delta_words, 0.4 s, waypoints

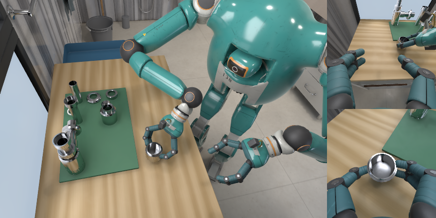R 20 702 378, -50 71 -50, -71 0 71, 51, tips 0 -34 136, 12 34 134, -12 34 134. L 210 604 287, -87 47 -15, -16 1 99, 75, tips 0 47 145, 12 -46 146, -12 -46 146. Base. Camera 1508, 6 77 63, 100 -7 0

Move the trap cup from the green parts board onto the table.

R right 37 down 13 near 1 cw 6 close 15t500527487i500478490m500478491 L right 0 open 1t500500500i500500500m500500500 B500500500
